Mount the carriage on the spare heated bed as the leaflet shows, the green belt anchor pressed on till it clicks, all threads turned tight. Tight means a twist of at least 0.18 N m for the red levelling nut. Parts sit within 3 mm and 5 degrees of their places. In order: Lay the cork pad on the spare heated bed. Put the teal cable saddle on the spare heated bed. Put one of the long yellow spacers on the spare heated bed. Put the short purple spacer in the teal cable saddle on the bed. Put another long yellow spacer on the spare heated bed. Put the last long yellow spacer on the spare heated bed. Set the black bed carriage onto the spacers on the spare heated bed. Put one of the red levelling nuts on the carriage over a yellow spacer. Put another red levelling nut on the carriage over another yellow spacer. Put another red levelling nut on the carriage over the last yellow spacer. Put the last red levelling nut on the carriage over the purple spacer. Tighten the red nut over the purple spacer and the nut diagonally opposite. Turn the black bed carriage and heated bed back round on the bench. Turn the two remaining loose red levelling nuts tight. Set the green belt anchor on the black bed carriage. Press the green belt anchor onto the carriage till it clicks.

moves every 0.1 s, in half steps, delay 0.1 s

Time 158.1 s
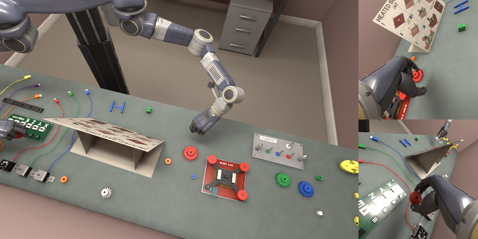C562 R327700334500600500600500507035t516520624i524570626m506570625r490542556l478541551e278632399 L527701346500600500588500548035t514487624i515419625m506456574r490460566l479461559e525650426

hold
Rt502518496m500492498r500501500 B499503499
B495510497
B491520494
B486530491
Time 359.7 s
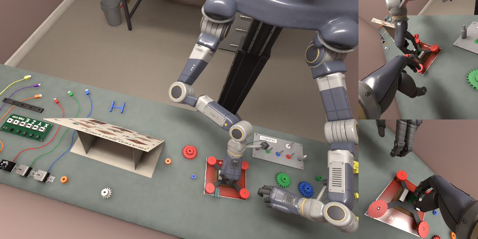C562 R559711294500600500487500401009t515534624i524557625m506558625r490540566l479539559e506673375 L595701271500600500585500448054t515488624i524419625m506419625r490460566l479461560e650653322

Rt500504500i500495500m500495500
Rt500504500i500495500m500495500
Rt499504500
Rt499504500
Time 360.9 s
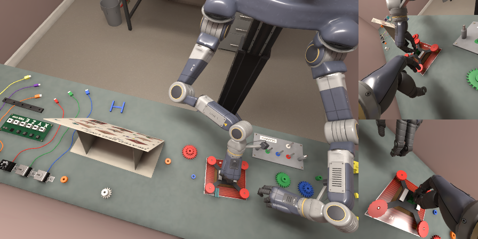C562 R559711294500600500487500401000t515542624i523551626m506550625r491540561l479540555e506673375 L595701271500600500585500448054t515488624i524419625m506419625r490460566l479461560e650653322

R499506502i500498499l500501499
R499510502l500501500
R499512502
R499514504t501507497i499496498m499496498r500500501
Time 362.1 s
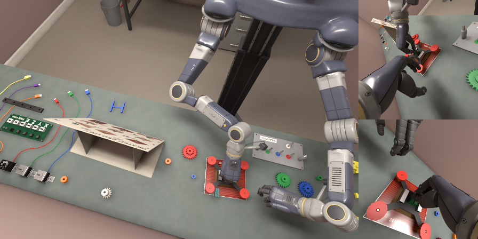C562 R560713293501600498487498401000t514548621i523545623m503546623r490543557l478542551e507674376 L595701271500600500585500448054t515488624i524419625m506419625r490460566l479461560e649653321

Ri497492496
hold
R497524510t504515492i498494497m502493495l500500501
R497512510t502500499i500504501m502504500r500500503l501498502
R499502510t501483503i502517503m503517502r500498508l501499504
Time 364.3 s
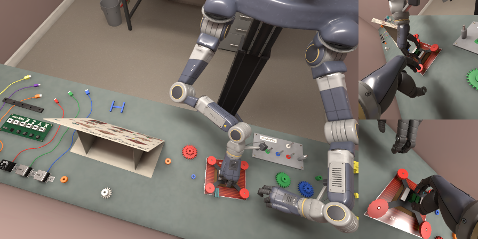C562 R559715294500600500487500401027t515525624i524568626m506568625r490540566l478539560e507675376 L595701271500600500585500448054t515488624i524419625m506419625r490460566l479461560e650653322

R499510502t500504500i500494500m500495500
Rt500503500i500494500m500495500
R499502502t500499500i500494500m500495500
Rt500501500i499498500m500499500
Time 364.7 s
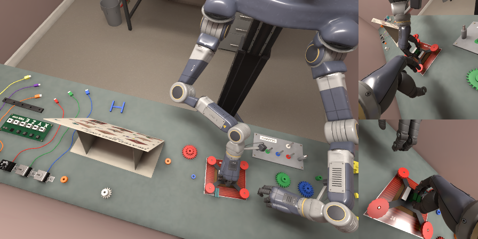C562 R559716294500600500487500401020t515527624i524561626m506562626r490540566l478539560e507676376 L595701271500600500585500448054t515488624i524419625m506419625r490460566l479461560e650653322

Rt501506499i499497499m500499499r500500498l501501498
R501500504i499498499r500500497
R501498504t501508499i499496499m500497499r500500497l501500497
R499494502t500506499r500500497l500500498
R499492502r500500497l500500498e495492495
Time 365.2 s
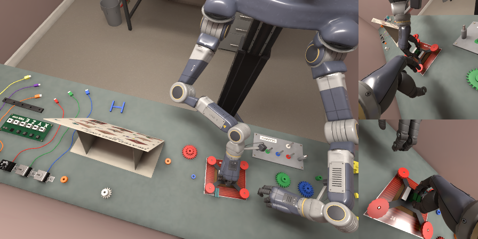C562 R559716294500600500487500401018t515529624i524562626m506562625r490540563l479539557e507676376 L595701271500600500585500448054t515488624i524419625m506419625r490460566l479461560e650653322

R499490502i500495498l500500498
R499490502
Rr500501498l500501498
hold
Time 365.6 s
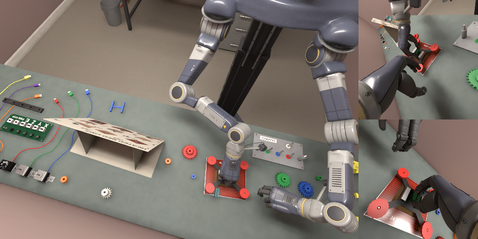C562 R559715294500600501487501401019t515528625i524562626m506562626r490540560l479539555e507675376 L595701270500600500585500448054t515488624i524419625m506419625r490460566l479461560e650653322

hold
R499498502t501509498i499495499m500496498
R499504502t502515496i498492498m500493497
R499506502t502522492i498488496m499490495r499501499l500500499
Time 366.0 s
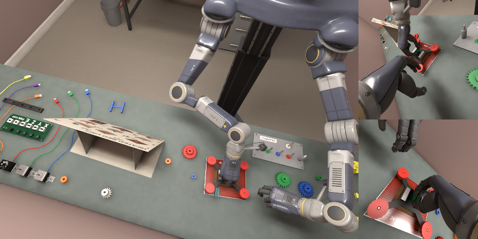C562 R559715294500600500487500401018t515528625i524562626m506562625r490541559l478541554e507675376 L595701271500600500585500448054t515488624i524419625m506419625r490460566l479461560e650653322

R499506502l500501498
R499506502t502523492i498488496m499490496r500501498
R498506499r500501498
R495506488l500500499
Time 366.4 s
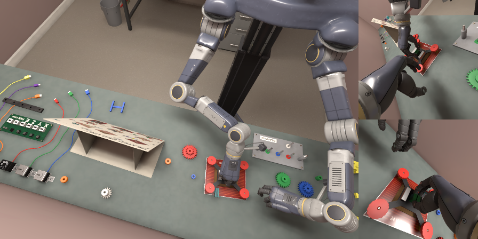C562 R559716294500600500487500401016t515529624i524560625m506560624r490542557l478541552e507675376 L595701271500600500585500448054t515488624i524419625m506419625r490460566l479461560e650653322

R489504472500502500500
R485506456500504500500
R483506448500506500500
R482504445499508502500
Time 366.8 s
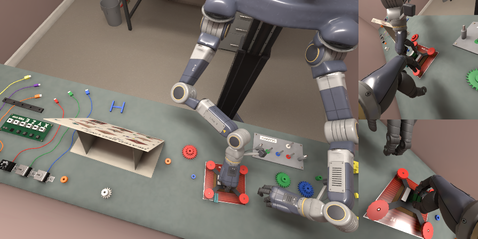C562 R558716287500600500485500401016t514528624i524559625m506560625r490543556l478541551e508673373 L595701271500600500585500448054t515488624i524419625m506419625r490460566l479461560e649653322

R480504445499508502500e518472466
R482504445500506500500e520470466
R480504445500506500500e526472468
R480504445500508500500e529472469
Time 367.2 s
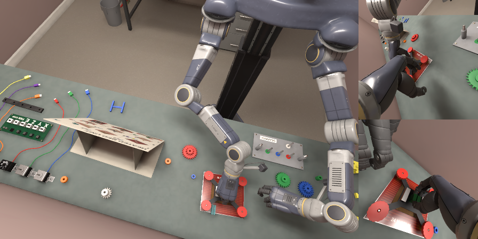C562 R554716275500600500480500402016t514528624i524559625m506560625r490543556l478541551e512667366 L595701271500600500585500448054t515488624i524419625m506419625r490460566l479461560e649653322

R480504447500508500500
R474504451
R467504455498502499500
R453504466
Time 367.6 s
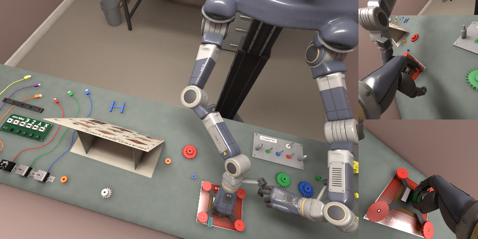C562 R550716263500600500476500403016t514528624i524559625m506560625r490543556l478541551e519661360 L596701271500600500585500448054t515488624i524419625m506419625r490460566l479461560e650653322

R443504480t504524492i498491497m500492497
R437504495
R436504507
R435506517
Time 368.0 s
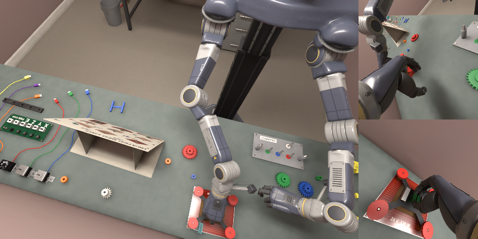C562 R539716259500600499476500403017t515529624i523560626m506560625r490543556l478541551e518659359 L596701270500600500585500448054t515488624i524419625m506419625r490460566l479461560e650653322

R436506520
R438504522e465504515
R438506522
R436506522
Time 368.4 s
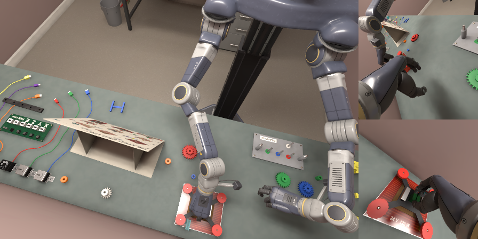C562 R527716262500600499476499403017t515529624i523561626m506561625r490543556l478541551e510661363 L596701271500600500585500448054t515488624i524419625m506419625r490460566l479461560e650653322

R438504520
R440504521
R443506519
R453506518
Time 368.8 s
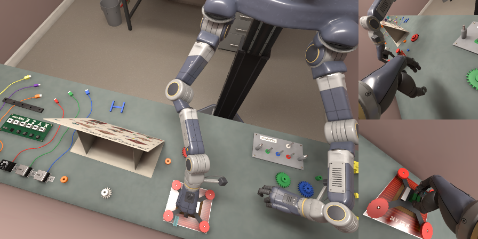C562 R515716265500600499476499403017t515529624i523561626m506561625r490543556l478541551e503663368 L595701271500600500585500448054t515488624i524419625m506419625r490460566l479461560e650653322

R465504515
hold
R490506506
hold
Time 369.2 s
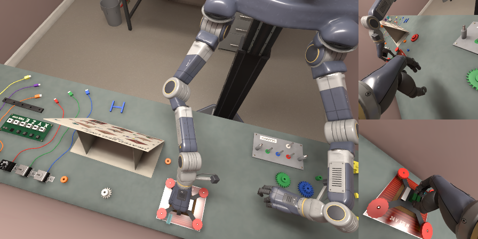C562 R509716266500600499476499403017t516529624i523561626m506560625r490543556l478541551e500663370 L595701271500600500585500448054t515488624i524419625m506419625r490460566l479461560e650653322

hold
R497500503
R499496502
R499494502
R499492502
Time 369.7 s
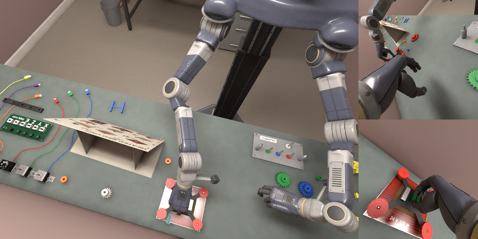C562 R509715266500600500476500403017t515529624i523561626m506560625r490543556l478541551e500663370 L595701271500600500585500448054t515488624i524419625m506419625r490460566l479461560e650653322

Rt501523492i499489496
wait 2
R501496502t500512497i499494498m500495498
R501498502t501500500i499500500m500499500
Rt500499500i499502500m500502500
R501496504t500498500i500503500m500503500
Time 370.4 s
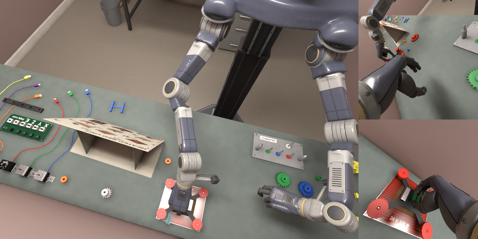C562 R509715266500600500476500403020t515527625i524562626m507562626r490543556l478541551e500663370 L595701271500600500585500448054t515488624i524419625m506419625r490460566l479461560e650653322

R499484504t500497500i500504500m500504500
R496468505t500493500i500509500m500508500r500499502l500500501
R487452509t500486500i500516500m500515500r500499504l501499504e484480498
R474440511t500490500l500499503e475474499
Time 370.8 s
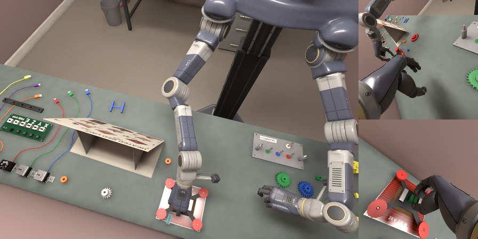C562 R509710266500600500476500403032t515522625i524569626m507569626r490542557l478541552e499662370 L595701271500600500585500448054t515488624i524419625m506419625r490460566l479461560e650653322

R460430516t500495500r500499506l501498505
R451426520i500501500r500499505l500500503
R444424522r500499505l500500503
R444428522r500500502l500500502
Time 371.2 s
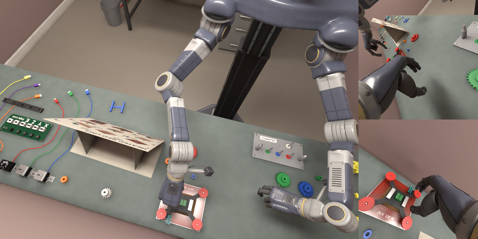C562 R499695269500600499476500403050t515514625i524579626m507579626r490541564l478540557e493657372 L595701271500600500585500448054t515488624i524419625m506419625r490460566l479461560e650653322

R449434519r500500501
R456440517
R463452515l501500501
R472464513
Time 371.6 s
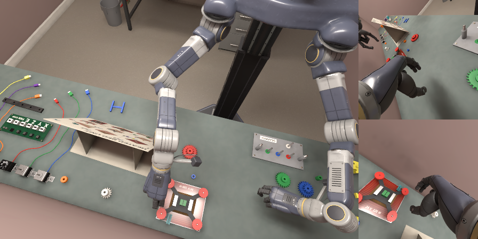C562 R488681273500600500476500403050t515514625i524579626m507579626r490540566l478539559e487652374 L595701271500600500585500448054t515488624i524419625m506419625r490460566l479461560e650653322

R485480508e491484502
R497494503
hold
hold
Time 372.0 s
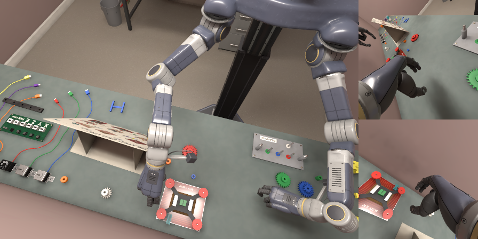C562 R485678274500600500476500403050t515514625i524579626m507579626r490540566l479540559e485649375 L595701271500600500585500448054t515488624i524419625m506419625r490460566l479461560e650653322

hold
hold
hold
R501498504
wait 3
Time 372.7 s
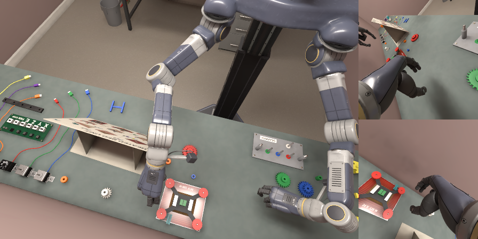C562 R485678274500600500476500403050t515514625i524579626m507579626r490540566l479540559e485649375 L595701271500600500585500448054t515488624i524419625m506419625r490460566l479461560e650653322

hold
hold
hold
hold
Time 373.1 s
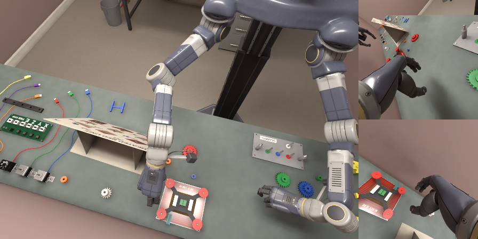C562 R485678274500600500476500403050t515514625i524579626m507579626r490540566l479540559e485649375 L595701271500600500585500448054t515488624i524419625m506419625r490460566l479461560e650653322

hold
hold
hold
hold
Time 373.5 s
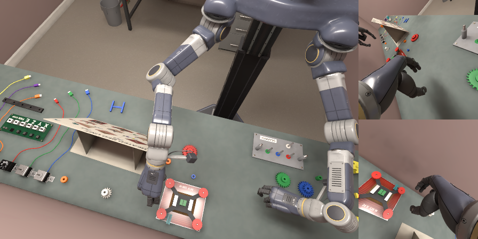C562 R485678274500600500476500403050t515514625i524579626m507579626r490540566l479540559e485649375 L595701271500600500585500448054t515488624i524419625m506419625r490460566l479461560e650653322

done
